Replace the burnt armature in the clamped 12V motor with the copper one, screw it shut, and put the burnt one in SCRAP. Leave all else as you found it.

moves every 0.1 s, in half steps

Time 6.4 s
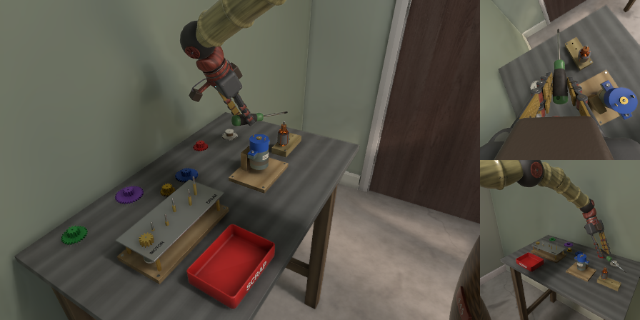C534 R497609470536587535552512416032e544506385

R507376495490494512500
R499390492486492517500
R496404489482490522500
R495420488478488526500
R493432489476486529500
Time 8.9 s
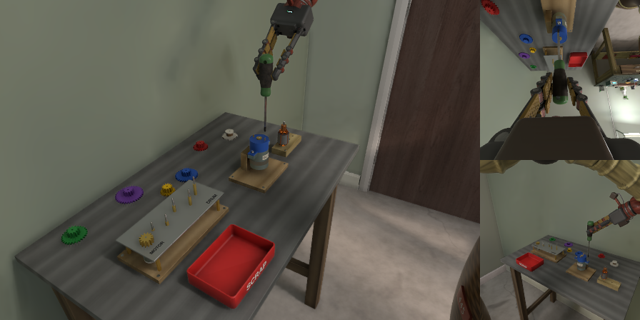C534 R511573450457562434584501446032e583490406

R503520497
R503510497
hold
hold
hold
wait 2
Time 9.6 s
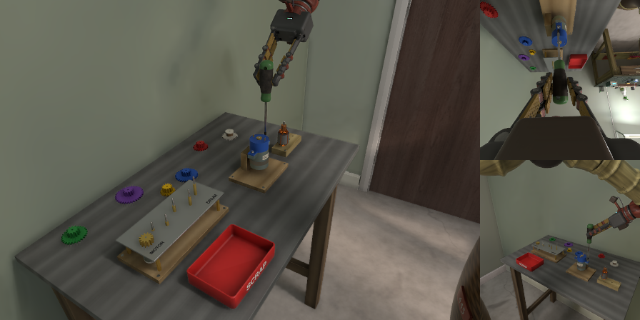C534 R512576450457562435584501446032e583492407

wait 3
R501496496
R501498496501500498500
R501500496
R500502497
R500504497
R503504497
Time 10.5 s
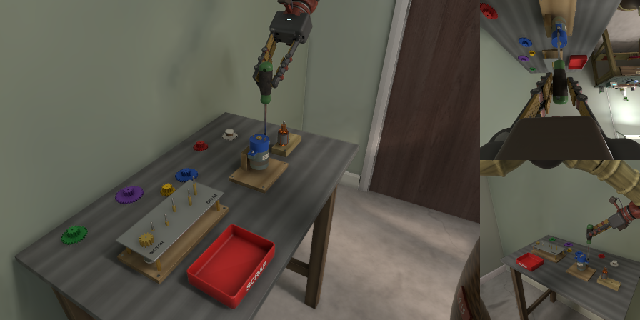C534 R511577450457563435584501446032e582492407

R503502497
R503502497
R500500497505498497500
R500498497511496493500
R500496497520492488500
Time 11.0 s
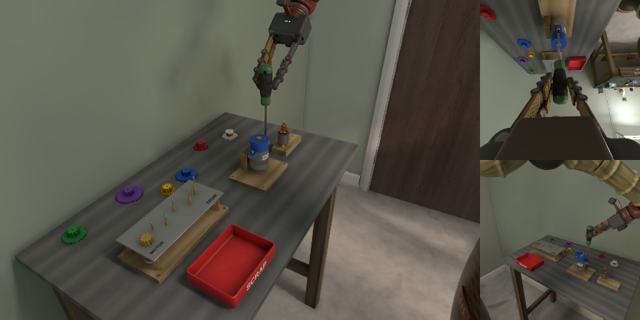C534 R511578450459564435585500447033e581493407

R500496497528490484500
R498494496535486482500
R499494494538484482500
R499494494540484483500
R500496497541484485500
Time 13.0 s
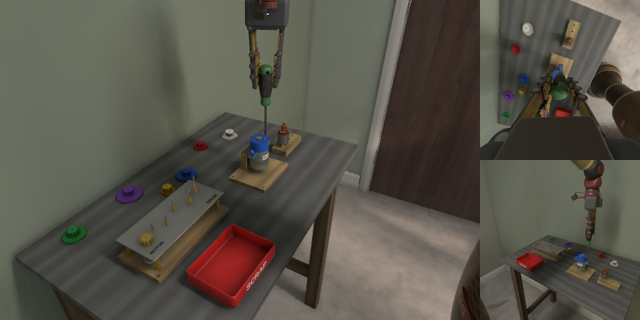C534 R510577447499600501598502478033e574464375

R500500500500478497500
R499500502497454497500
R499500502498440499500
R501500498500440500500
R501500496502440501500
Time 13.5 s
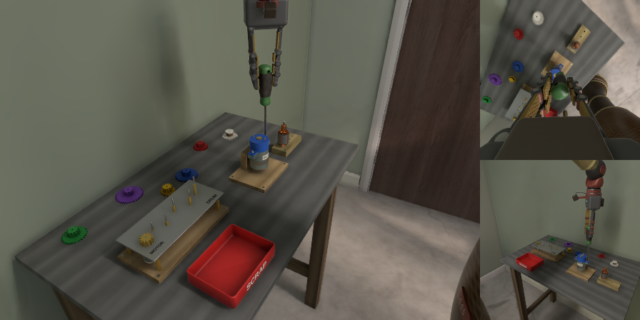C534 R509577448500600499599500514033e573465376

R502500494502440501500
R501500496502440501500
R503500497500440500500
R503500497500438500500
R503498497500438500500
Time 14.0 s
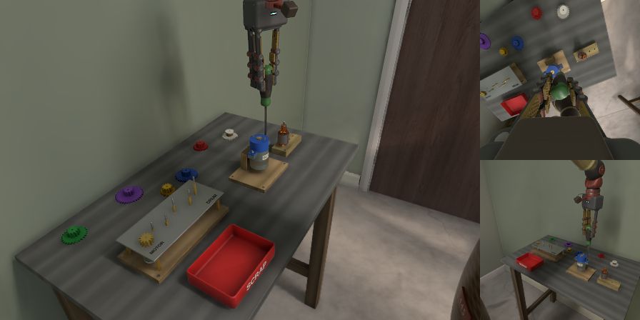C534 R509577447500600500582500557033e573465375

R503498497500440500500
R503498497500440500500
R503498497500440500500
R504498495500436500500
R504498495500418500500
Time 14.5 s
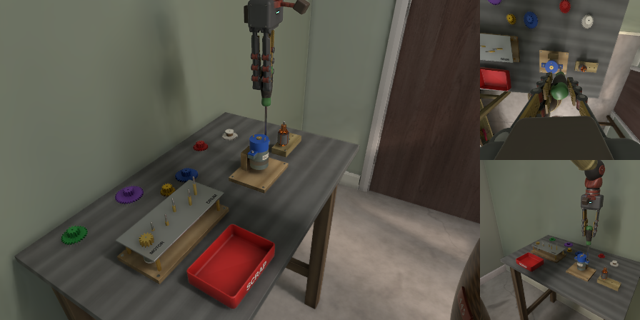C534 R509577447500600500542500591033e573464375

R504498495500398500500
R504498498500388500500
R504498498500386500500
R504498498500386500500
R504498498502384501500
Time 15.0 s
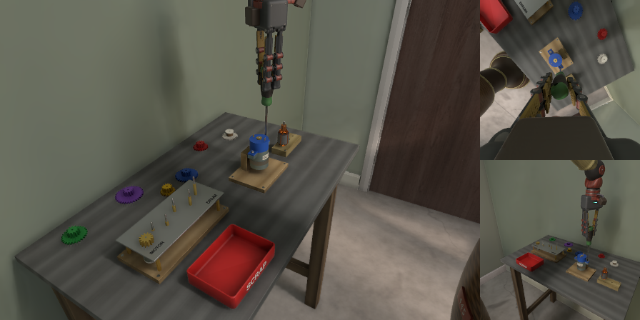C534 R510577447500600500448500585033e574464375

R504498498502384501500
R504498498500384500500
R503498500500386500500
R503498500500386500500
R503498500502386501500
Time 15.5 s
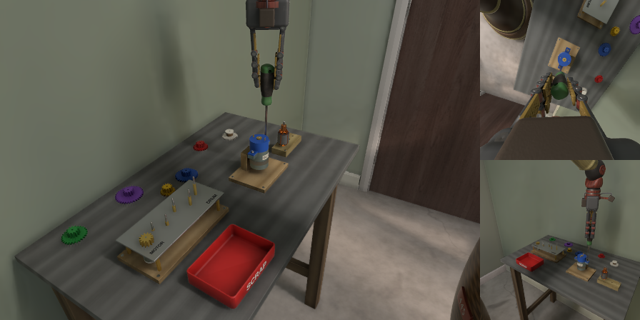C534 R510577448500600500400500502033e574464375

R503498500502392501500
R503498500500428500500
R501498498500470500500
hold
R503498497
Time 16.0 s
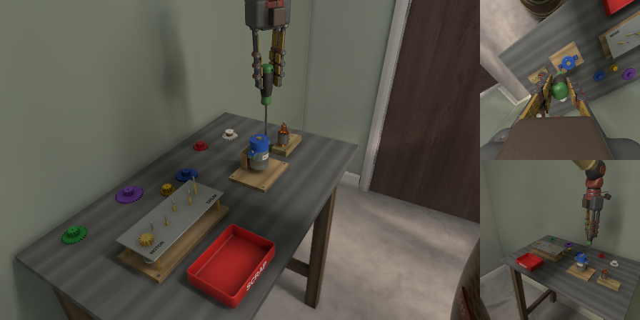C534 R510577448500600500412500453033e574464376

hold
R503494497
R501488496
R501484496500526500500
R501484496500570500500
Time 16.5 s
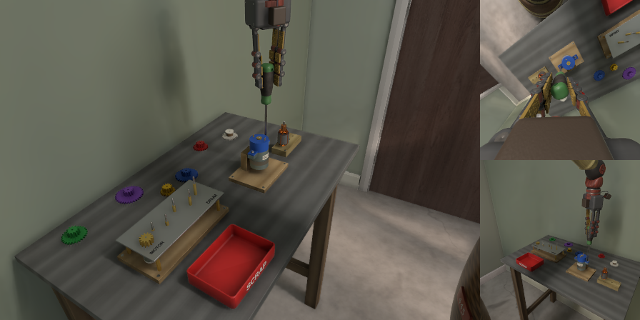C534 R510576448500600500411500453033e574464375

R502490494500606500500
R499494494500618500500
R498496496500620500500
R498496496500620500500
R500496497500620500500
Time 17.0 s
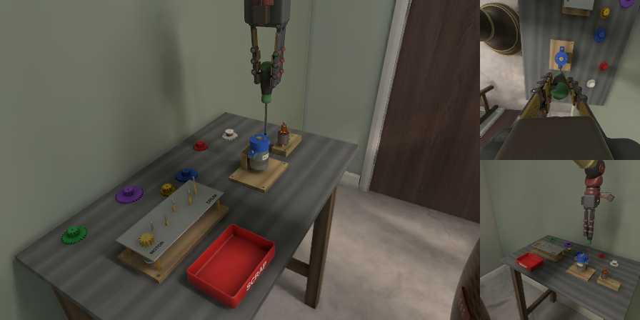C534 R510575447500600500414500551033e574463375

R500496497500620500500
R500496497500620500500
R500496497500620500500
R498496499500620500500
R498496499500620500500
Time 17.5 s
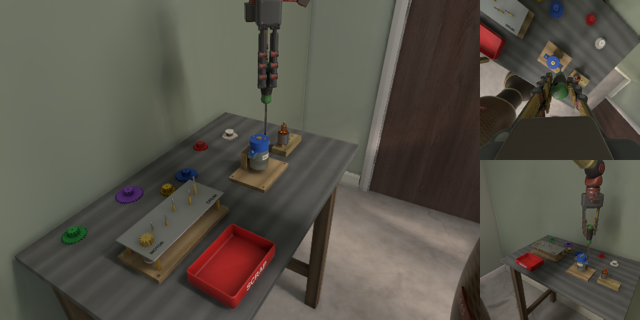C534 R509575447500600500501500600033e574464375

R500496500500620500500
R500496500500620500500
R503496500500620500500
R503496500500620500500
R503494500500620500500
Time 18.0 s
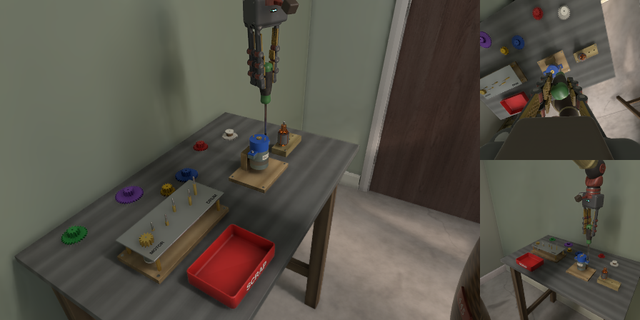C534 R509575448500600500587500550033e573464375

R503494500500620500500
R503496500500620500500
R504496498500620500500
R504496498500620500500
R504494498500620500500
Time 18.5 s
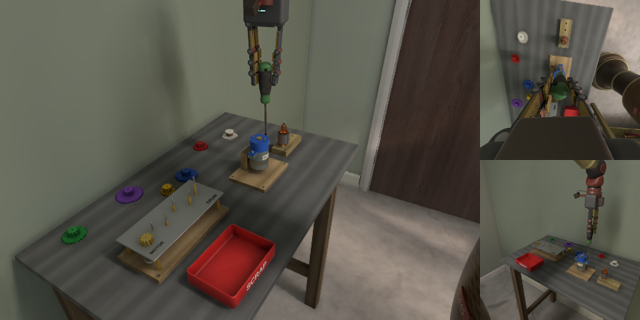C534 R509575448500600500587500450033e574464376

R504496498500608500500
R503498497500586500500
R503502497500556500500
R503506497500526500500
R503506497500496500500
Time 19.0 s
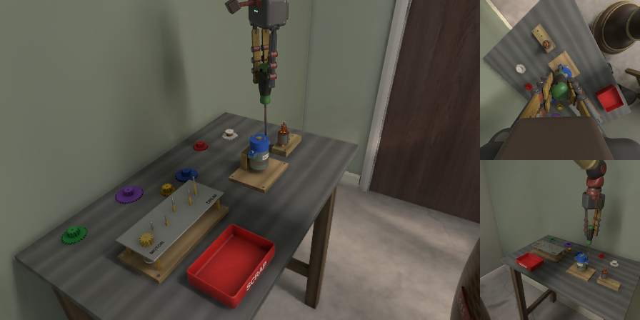C534 R510576448500600499540500408033e574464376

R501502496502466501500
R500498497502434501500
R500498497500404500500
R500498497500388500500
R500498497500382500500
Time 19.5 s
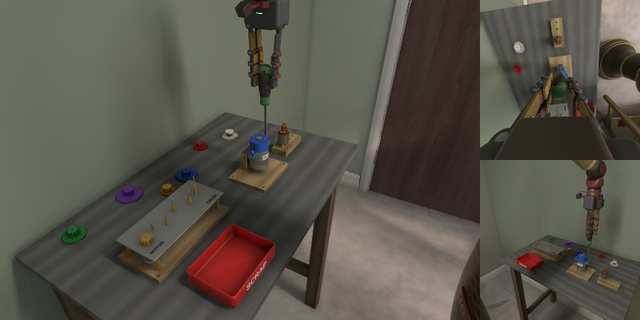C534 R509577448500600500579500439033e573465376

R499498494502380501500
R499498494502378501500
R501498496502380501500
R501498496500380500500
R501498496500380500500
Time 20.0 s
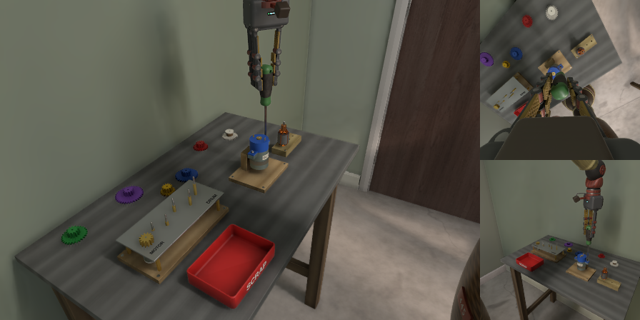C534 R509577448500600500588501547033e573465376

R501498496502380501500
R502498494502380501500
R502498494502380501500
R504498495502378501500
R503498497502378501500
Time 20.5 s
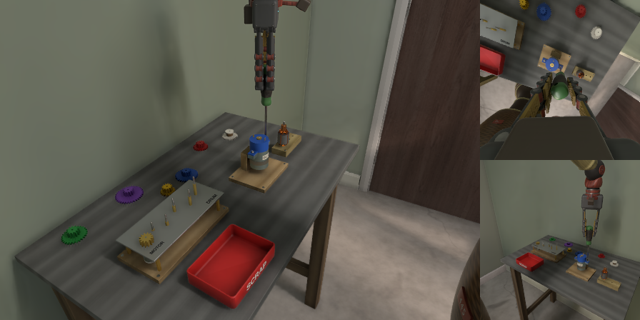C534 R509577447500600500504500600033e573464375

R503498497502380501500
R503498497502380501500
R504498498502380501500
R504498498502380501500
R504498498502380501500
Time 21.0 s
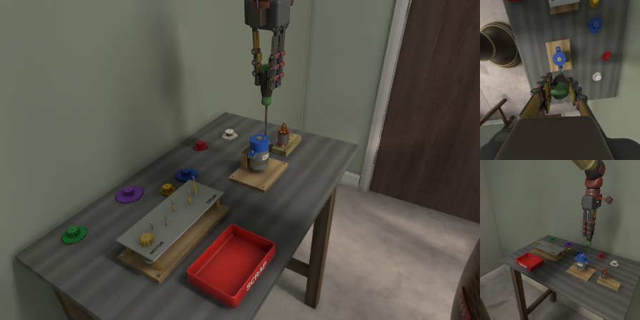C534 R510577447500600499416500554033e573464375

R504498498502380501500
R504498498502380501500
R503498500502380501500
R503498500502404501500
R501498498502448501500
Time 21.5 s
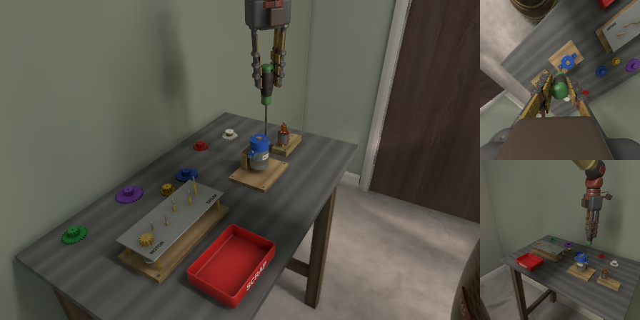C534 R510577448500600500409500458033e574464375

hold
hold
hold
R503492497
R501486496500510500500
R501484496500550500500
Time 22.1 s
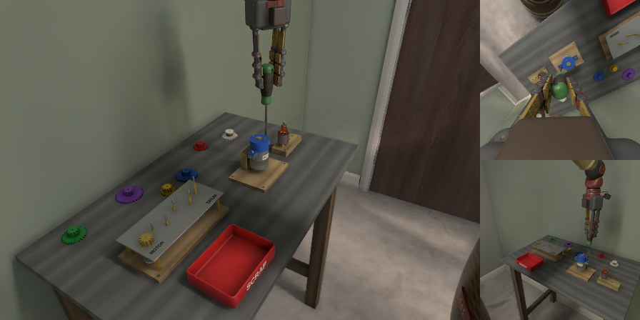C534 R510577447500600500412500452033e574464375

R499488494500592500500
R499494494500616500500
R499494494500618500500
R498494496500620500500
R498496496500620500500
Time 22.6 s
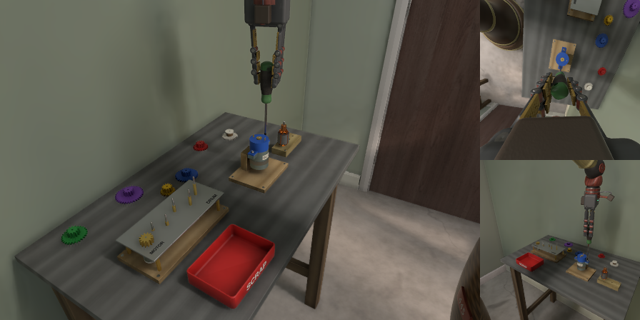C534 R510575447500600500409500542033e574463375

R498496499500620500500
R498496499500620500500
R498494499500620500500
R500496500500620500500
R500496500500620500500
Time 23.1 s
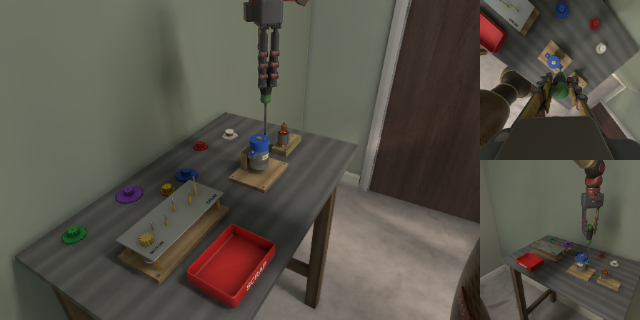C534 R509575447499600500490500600033e574463375

R500496500500620500500
R500496500500620500500
R502496501500620500500
R504496501500620500500
R504494501500620500500
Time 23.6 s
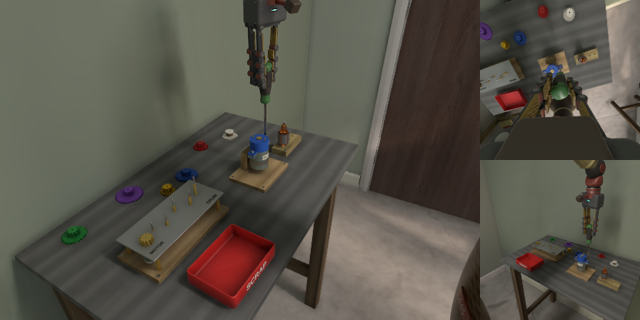C534 R509575448499600500581500558033e573464375

R503494500500620500500
R503496500500620500500
R504496498500620500500
R506496499500620500500
R505494497500620500500
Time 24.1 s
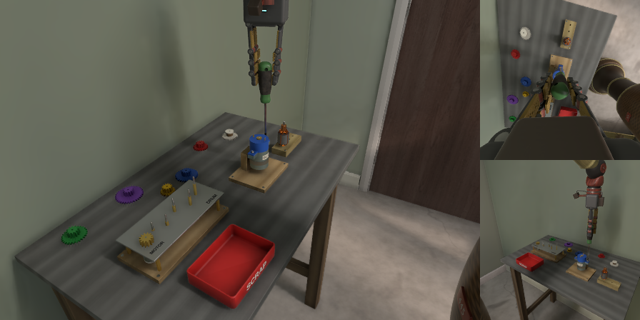C534 R509575449500600500591500460033e574464376

R505496497500616500500
R504496495500598500500
R504500495500572500500
R503504497500540500500
R503508497500512500500
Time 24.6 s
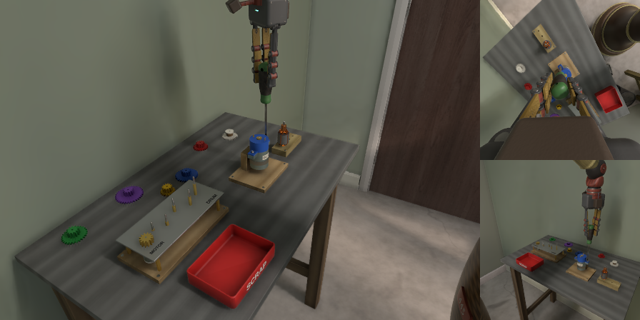C534 R510576448500600500540500409033e574464376

R501504498500480500500
R501500498500452500500
R500498497500418500500
R500498497502394501500
R498498496502382501500
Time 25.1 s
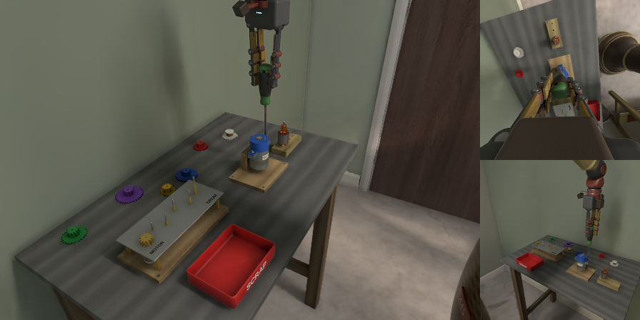C534 R510577449499600500579500439033e573464376

R498498496500380500500
R498498496500378500500
R498498496500378500500
R499498494502380501500
R499498494502380501500
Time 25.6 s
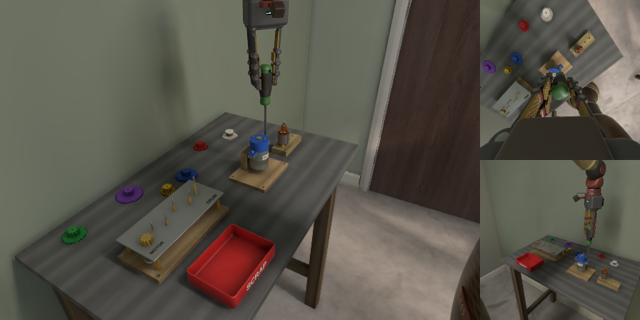C534 R509577448500600500596500528033e573465376

R501498496502380501500
R501498496500380500500
R502498494500380500500
R502498494502380501500
R502498494502378501500
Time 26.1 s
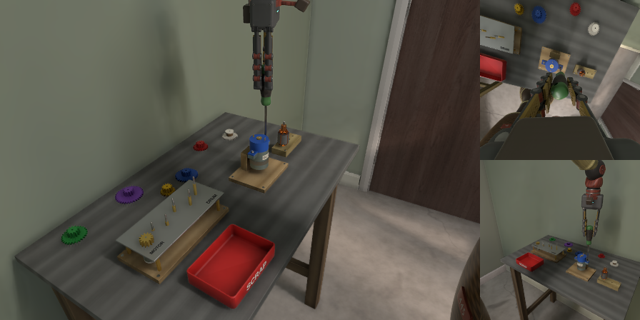C534 R509577447500600500515501599033e573464376

R504498495502378501500
R504498495502380501500
R504498495502380501500
R505498497502380501500
R505498497502380501500
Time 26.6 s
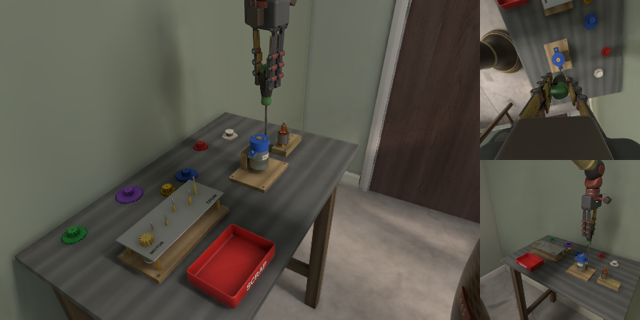C534 R510577447500600500421500562033e573464375

R504498498502380501500
R504498498502380501500
R503498500502380501500
R503498500502386501500
R503498500502426501500
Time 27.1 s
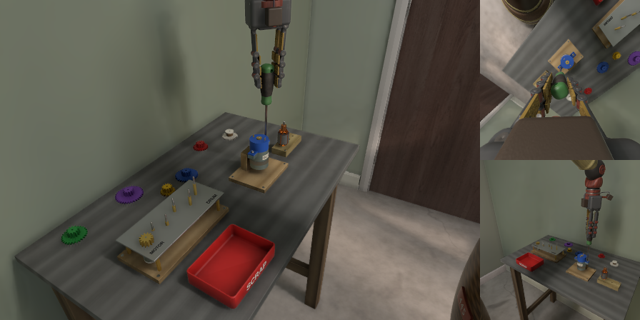C534 R510577447500600500406500465033e574464375

R503498497502468501500
R503498497
hold
hold
R503492497500504500500
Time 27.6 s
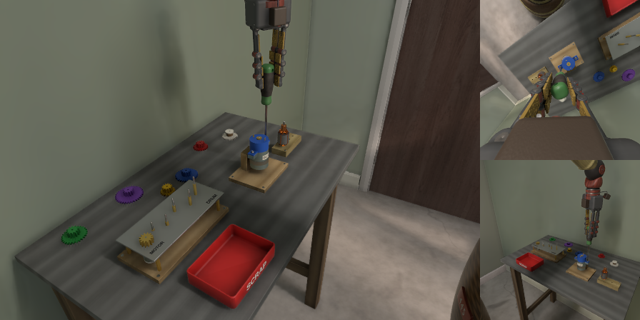C534 R510577447500600500412500452033e574464375

R503486497500512500500
R501484496500548500500
R499488494500590500500
R497492495500616500500
R497494495500620500500
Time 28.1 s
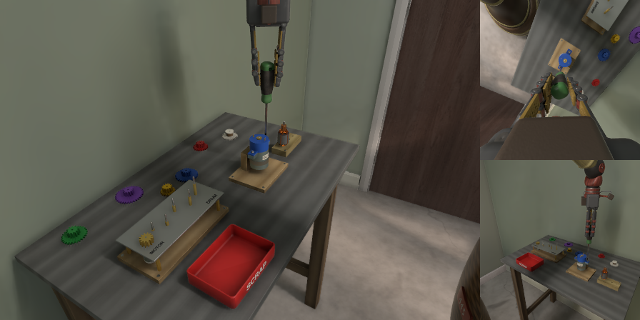C534 R510575447500600500401500513033e574463375

R497496497500620500500
R498496499500620500500
R498496499500620500500
R498494499500620500500
R498496499500620500500
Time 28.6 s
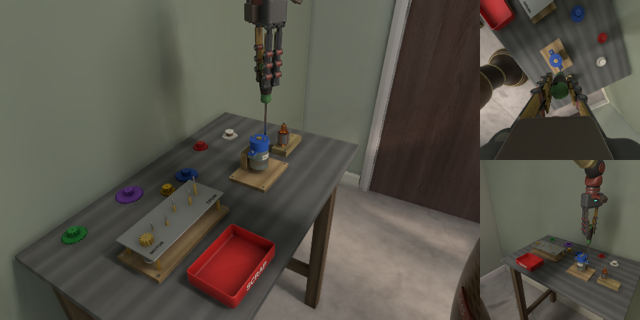C534 R509575447499600500461500592033e574463375

R499496502500620500500
R499498502500620500500
R502496501500620500500
R502496501500620500500
R502494501500620500500
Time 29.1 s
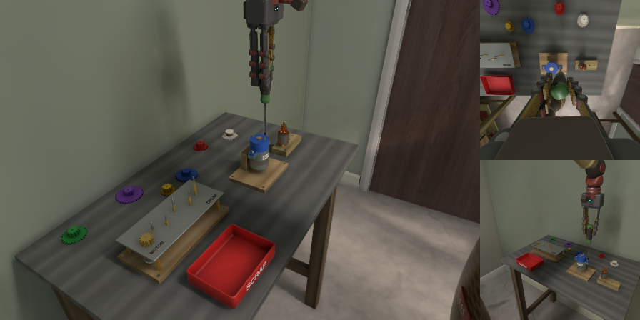C534 R509575448499600500551500586033e573464375

R503496500500620500500
R504496501500620500500
R506496499500620500500
R506494499500620500500
R506494499500620500500
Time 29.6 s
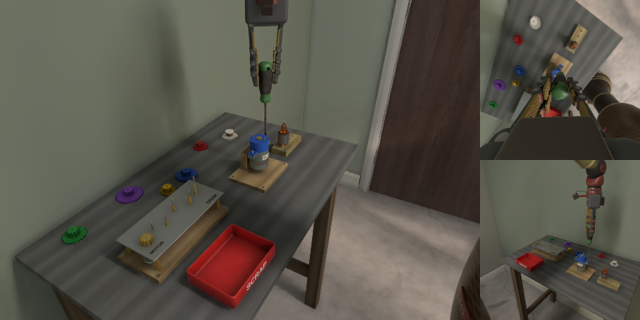C534 R509575449500600500599500489033e573464376

R507496498500620500500
R505496497500620500500
R505496497500616500500
R504496495500596500500
R504500495500572500500
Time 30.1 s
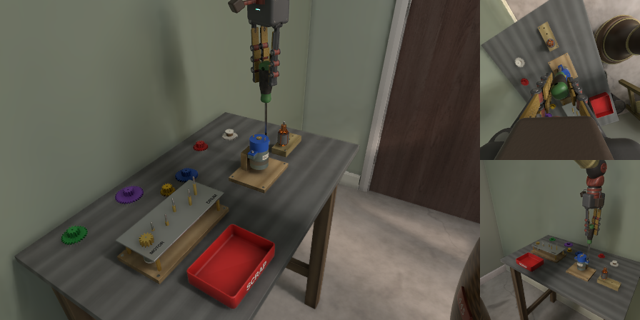C534 R510575449500600500550500414033e574464376

R504504495500540500500
R503506497500512500500
R501504498500480500500
R501500498500452500500
R498498499500418500500
